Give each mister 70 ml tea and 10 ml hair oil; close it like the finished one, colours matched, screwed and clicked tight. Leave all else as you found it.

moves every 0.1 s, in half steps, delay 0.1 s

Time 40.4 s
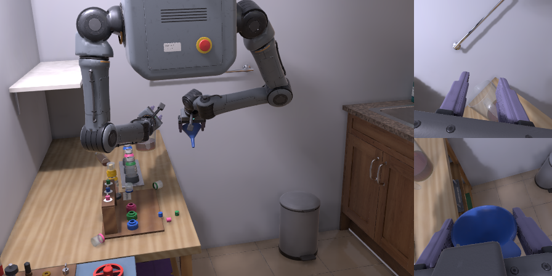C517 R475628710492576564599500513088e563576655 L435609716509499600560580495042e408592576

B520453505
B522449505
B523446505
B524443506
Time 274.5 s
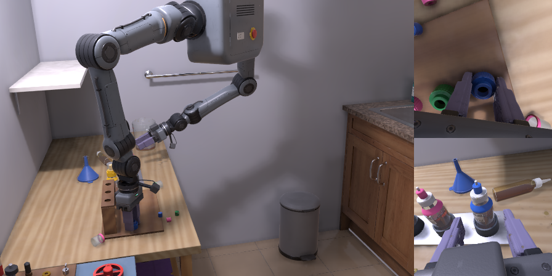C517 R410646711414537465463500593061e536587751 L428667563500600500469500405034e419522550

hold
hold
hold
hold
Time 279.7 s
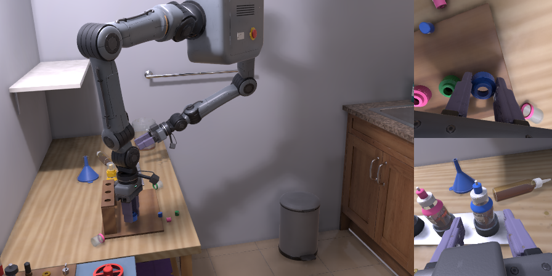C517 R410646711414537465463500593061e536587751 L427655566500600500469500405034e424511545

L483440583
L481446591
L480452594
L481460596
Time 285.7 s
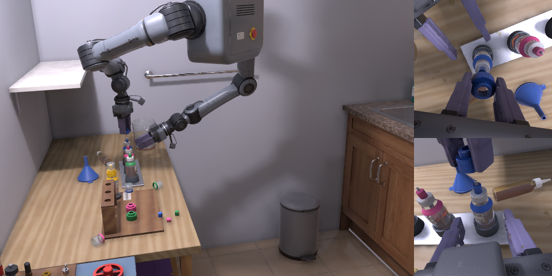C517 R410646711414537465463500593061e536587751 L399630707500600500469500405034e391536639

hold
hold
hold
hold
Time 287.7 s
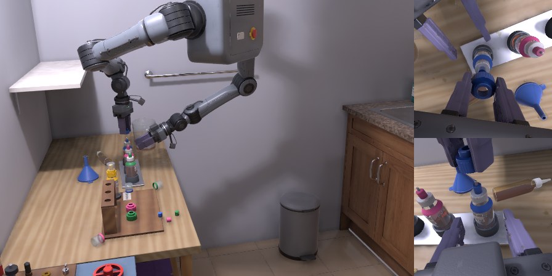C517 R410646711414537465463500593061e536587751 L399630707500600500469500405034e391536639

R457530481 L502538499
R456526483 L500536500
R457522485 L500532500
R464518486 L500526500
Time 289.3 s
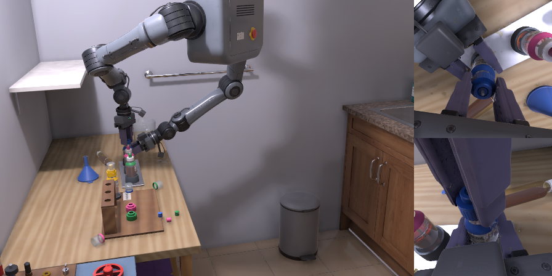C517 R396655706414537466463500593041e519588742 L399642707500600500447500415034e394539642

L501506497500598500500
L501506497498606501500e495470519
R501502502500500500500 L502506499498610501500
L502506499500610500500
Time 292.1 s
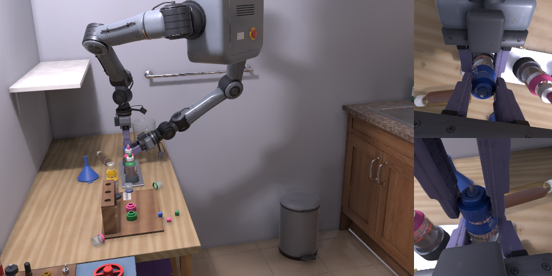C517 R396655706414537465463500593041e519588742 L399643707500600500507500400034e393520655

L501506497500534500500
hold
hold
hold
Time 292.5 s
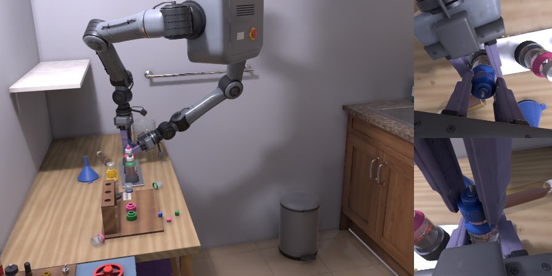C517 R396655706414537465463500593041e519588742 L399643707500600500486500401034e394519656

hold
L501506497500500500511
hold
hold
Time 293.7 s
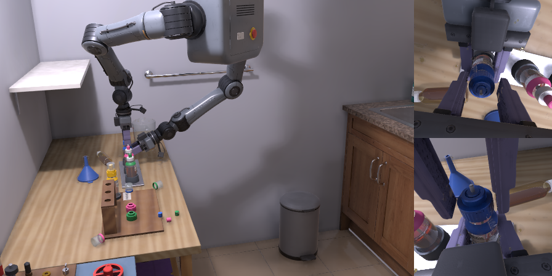C517 R396655706414537465463500593041e519588742 L399643707500600500546500411045e392525651

L500500500500392500500
L500502500500392500500
L500502500500394500500
L501500502500392500500
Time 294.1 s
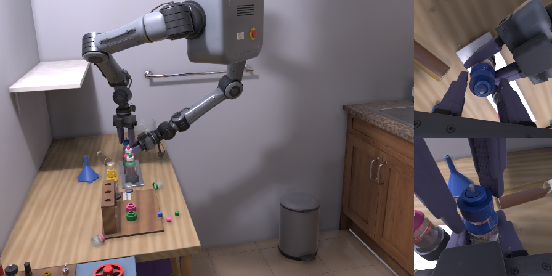C517 R396655706414537465463500593041e519588742 L399642707500600500593500464045e392530647

L501500502500392500500
L500500500500392500500
L500500500500392500500
L501500502500392500500
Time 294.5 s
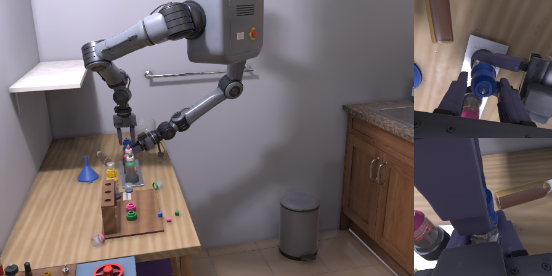C517 R396655706414537465463500593041e519588742 L399642707500600500585500553045e394539642

L500502500500392500500e507522492
L500502500500392500500
L501500502500392500500
L501500502500394500500
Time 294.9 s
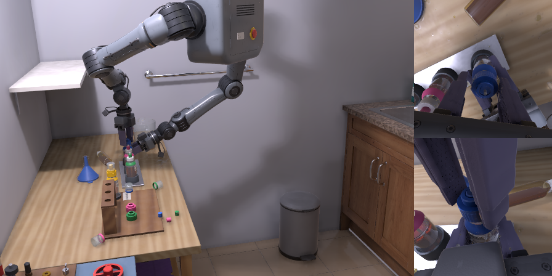C517 R396655706414537465463500593041e519588742 L399642707500600500518500598045e395545640

L500500500500402500500
L500500500499410498500
L500500500499426498500
L501500502500444500460
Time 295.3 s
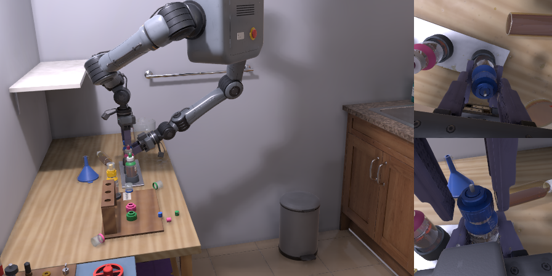C517 R396655706414537465463500593041e519588742 L399642707500600500454500589045e397548638

L503502501500470500460
L502502499500492500460
L500500500
hold
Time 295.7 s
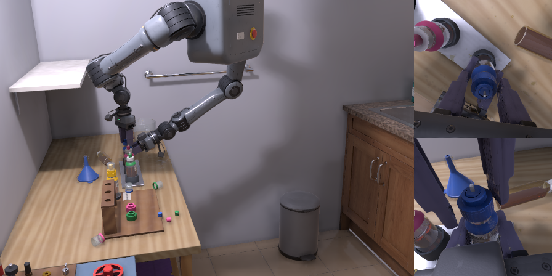C517 R396655706414537465463500593041e519588742 L399643707500600500433500574037e398550638

L502500499498500501465
L502500499498506501500
L502500499500526500500
L502500499500550500500
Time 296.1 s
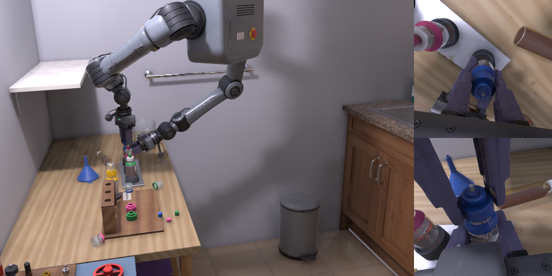C517 R396655706414537465463500593041e520588742 L399643707500600500436500577034e398550638

L502500499500572500500
L502500499500586500500
L502500499500598500500
L502500499498606501500e487468514
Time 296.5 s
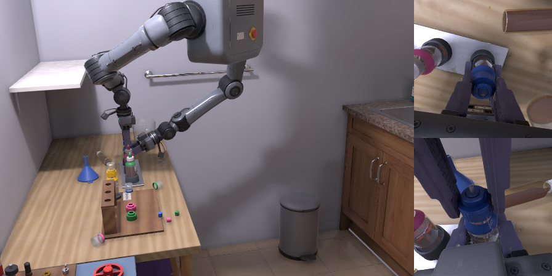C517 R396655706414537466463499593041e520588742 L399643707500600501487499599034e396546639

L502500499498610501500
L501500497500610500500
L501500497500610500500
L501500497500610500500
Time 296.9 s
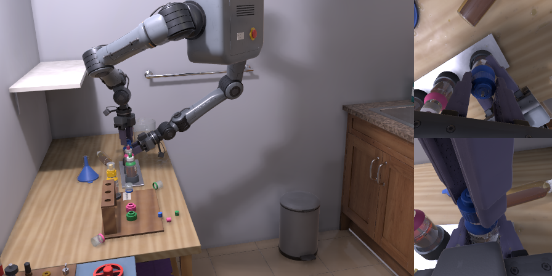C517 R396655706414537466463499593041e520588742 L399643707500600500556500583034e394541642

L501500497500610500500
L501502497500610500500
L501502497500610500500
L500502496500610500500
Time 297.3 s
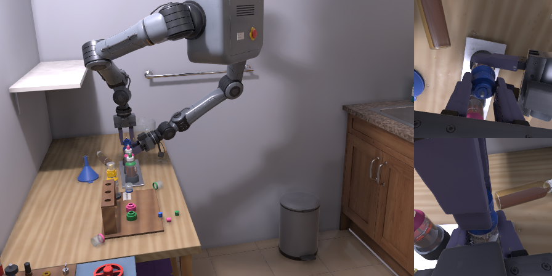C517 R396655706414538466463499593041e520588742 L399643708500600500599499515034e393535645

L500502496500610500500
L500502496501610502500e497464520
L500502496501608502500
L498502497500608500500
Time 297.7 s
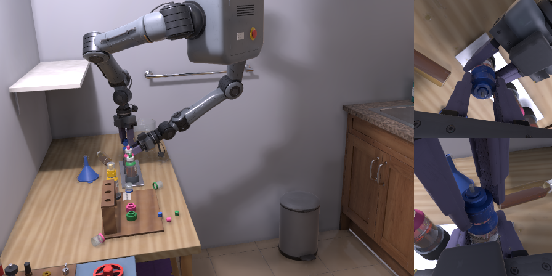C517 R396655706414538466463499593041e520588742 L400643707500600500571500429034e392526650

L498502497500602500500
L498502497500592500500
L499502498500576500500
L499502498500556500500
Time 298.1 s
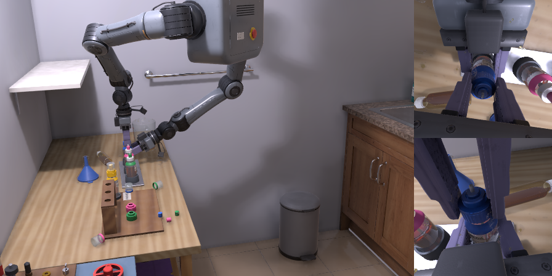C517 R396655706414538466463500593041e519588742 L400643707500600500506500400034e393520655

L499502498500530500500
L499502498500510500500
hold
hold
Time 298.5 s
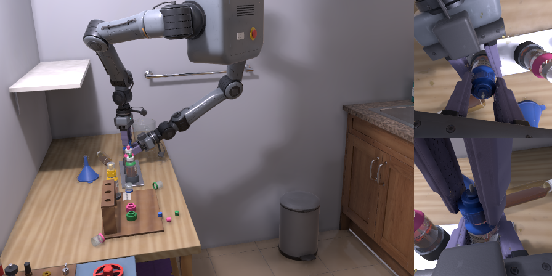C517 R396655706414538465463500593041e519588742 L400643707500600500486500401034e394519656

hold
hold
L499502498500500500511
hold
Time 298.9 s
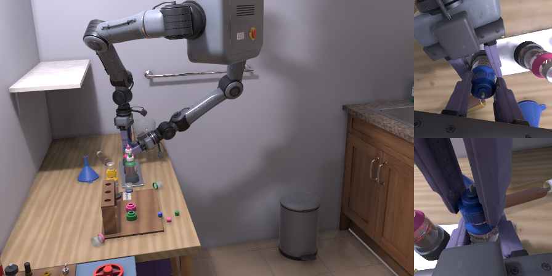C517 R396655706414538465463500593041e519588742 L400643707500600500486500401034e394519656

hold
hold
hold
hold
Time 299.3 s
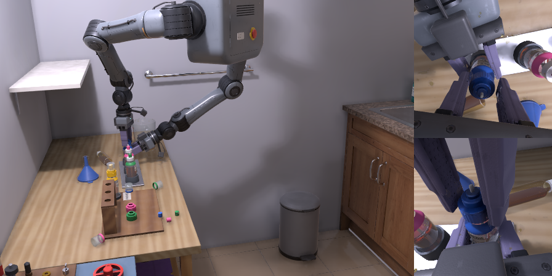C517 R396655706414537465463500593041e519588742 L399643707500600500486500401045e394519656

L500498500500490500500
L500498500500470500500
L500498500500446500500
L501498502500426500500
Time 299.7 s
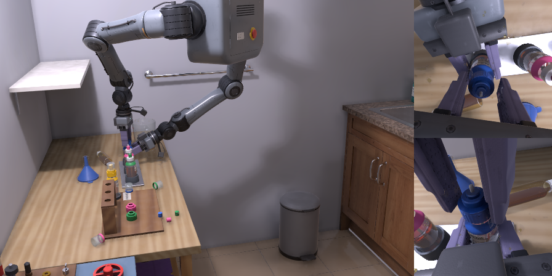C517 R396655706414537465463500593041e519588742 L399643707500600500502500400045e393521654

L501500502500412500500
L500502500500400500500
L498500501500394500500
L498500501498392501500
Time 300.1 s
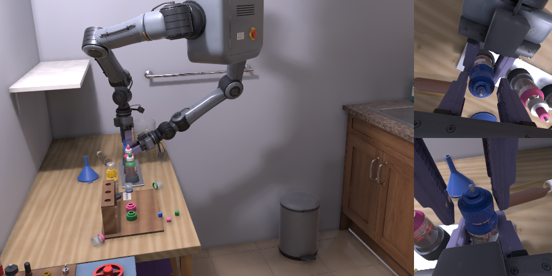C517 R396655706414537465463500593041e519588742 L399643707500600500566500425045e392528649

L501500502498392501500
L503500501500392500500
L500500500500392500500
L500500500500394500500
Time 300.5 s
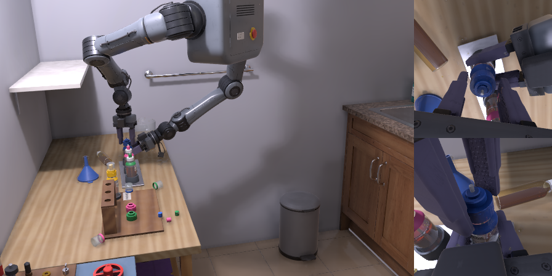C517 R396655706414537465463500593041e519588742 L399643707500600500599500488045e393533646

L500500500500394500500
L500502500498392501500
L501502502498392501500e507522492
L501500502500392500500
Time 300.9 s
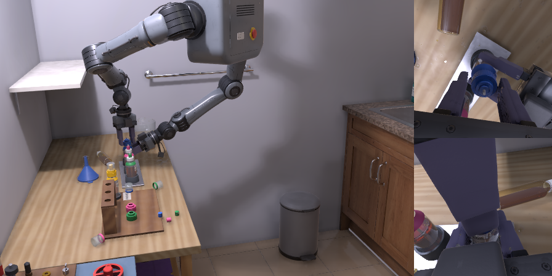C517 R396655706414537465463500593041e520588742 L399643707500600500576500565045e394540642

L500500500500392500500
L500500500500392500500
L501500502498396501500
L500500500498402501500
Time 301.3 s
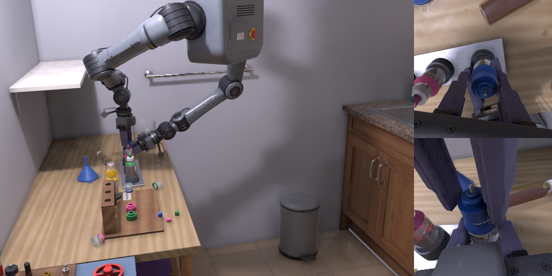C517 R396655706414537465463500593041e520588742 L399643707501600500504500600045e396545639

L501500502500412500500
L500500500500428500500
L500500500500450500460
L501500502500476500460
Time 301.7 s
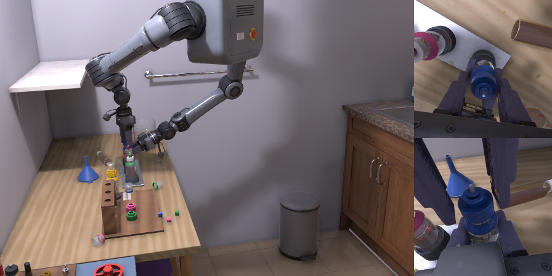C517 R396655706414537465463500593041e520588742 L399643707500600500438500578045e398550638

L500502500500494500460
L501500502500500500460
L502500499500502500490
L502500499500502500490
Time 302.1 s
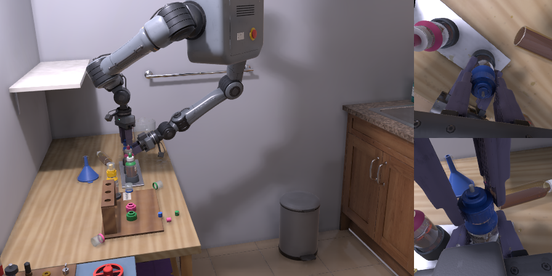C517 R396655706414537465463500593041e520588742 L399643707500600500433500574034e398551638

L502500499500500500490
hold
hold
hold
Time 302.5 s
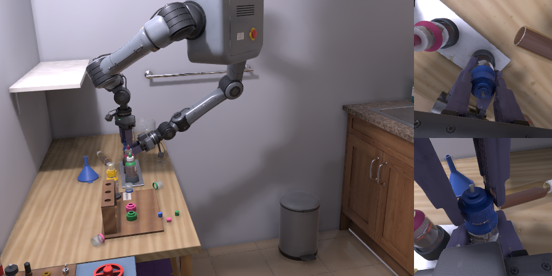C517 R396655706414537465463500593041e520588742 L399643707500600500433500574034e398551638

hold
hold
hold
hold
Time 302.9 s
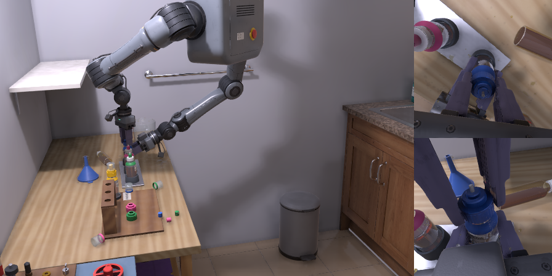C517 R396655706414537465463500593041e520588742 L399643707500600500433500574034e398551638

L502500499500524500500
L502500499500550500500
L502500499500570500500
L502500499500586500500
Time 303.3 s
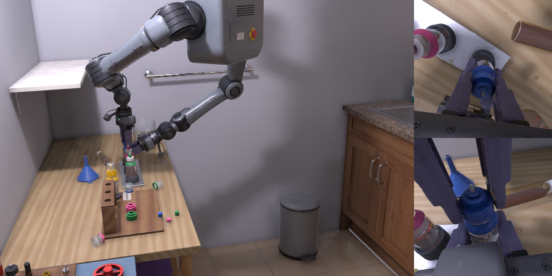C517 R396655706414537465463500593041e520588742 L399643707500600500453499588034e397549638

L502502499500598500500e489472513
L502502499500606500500
L502502499500608500500
L502502496500608500500
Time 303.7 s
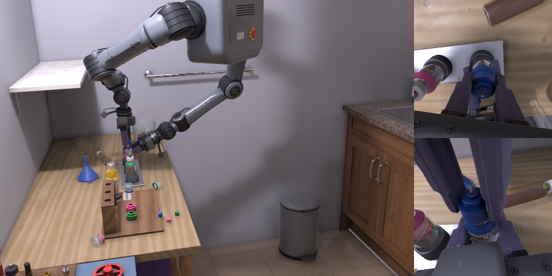C517 R396655706414537466463500593041e520588742 L399643707500600500516500599034e395544640

L502502496500608500500
L502502496500610500500
L501502497498610501500
L501502497498608501500
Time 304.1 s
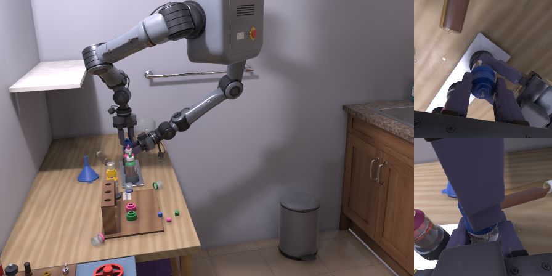C517 R396655706414537466463499593041e520588742 L399643708500600500589500546034e393537644

L500502496500608500500
L500502496500608500500
L500502496500604500500
L500502496500594500500e497468520
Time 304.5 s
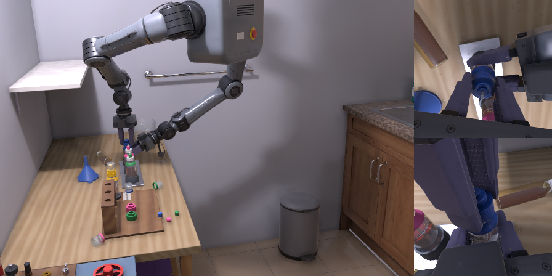C517 R396655706414537466463499593041e519588742 L399643708500600500595500468034e393531647

L500502496498578501500
L498500497498562501500
L498500497501558502500
L498500497500556500500
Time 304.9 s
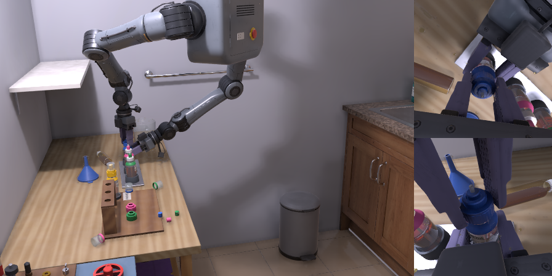C517 R396655706414537466463500593041e520588741 L400643707501600500564500423034e393526651

L498500497498556501500
L498500497499556503500
L498500497501558502500
L501502497500560500500
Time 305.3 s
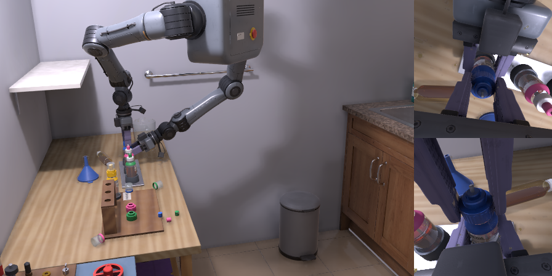C517 R396655706413537467464500593041e520588741 L399643707500600500529500404035e393522653

L502502499500562500500
L504502500500560500500
L503502498498540501500
hold
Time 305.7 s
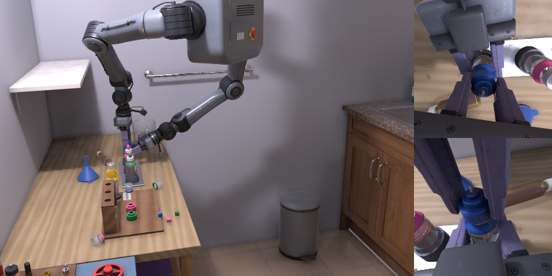C517 R396655706413537468465500594041e520589741 L399643707500600501494501400035e393520655

L501502497
hold
hold
hold
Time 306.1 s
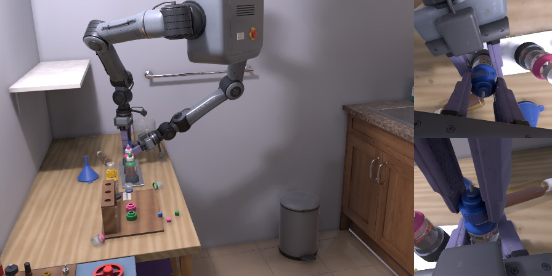C517 R396655706413537468465500594041e520589741 L399643707500600500490500401035e394519656

R500502500500494500519 L501502497499508498513
hold
hold
hold
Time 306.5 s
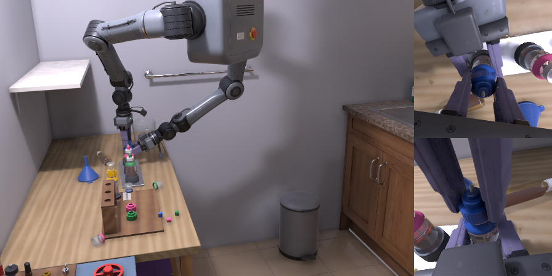C517 R396655706413537468465500594041e520589741 L399643707500600500489500401035e394519656

hold
hold
R500498500
hold
